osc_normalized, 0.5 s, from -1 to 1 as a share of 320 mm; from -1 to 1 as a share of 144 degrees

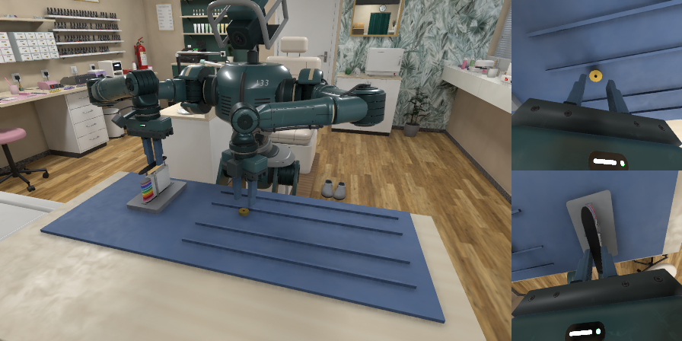R 434 -164 122, 0 0 -100, -1 -100 0, 17. L 462 107 61, 0 0 -100, 40 92 0, 37. Base. Camera 1073 310 442, -87 -25 -43, -27 96 0

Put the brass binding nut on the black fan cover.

[0.000, 0.000, -0.003, 0.000, 0.000, 0.000, 1.00, 0.001, -0.005, -0.025, 0.000, 0.000, 0.020, 0.33, 0.000, 0.000, 0.000]
